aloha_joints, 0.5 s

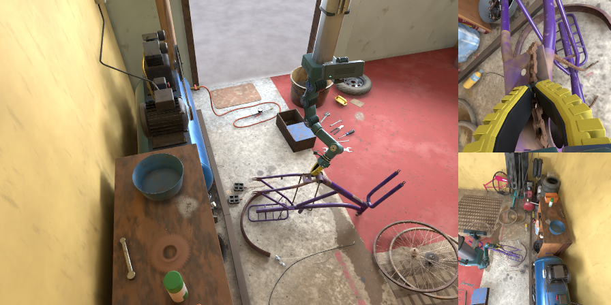R joints -18 -11 22 77 -40 -90 -50, 360 -86 534, 17 -62 -76, -90 22 -38, 2. Torso joints 62. Base. Camera 1461 -891 2196, -65 13 -75, 22 97 -3
[-0.322, -0.200, 0.384, 1.348, -0.699, -1.579, -0.874, 0.02, 0.062, 0.000, 0.000, 0.000]

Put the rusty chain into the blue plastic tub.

[-0.320, -0.198, 0.385, 1.345, -0.700, -1.577, -0.876, 0.02, 0.088, 0.000, 0.000, 0.000]
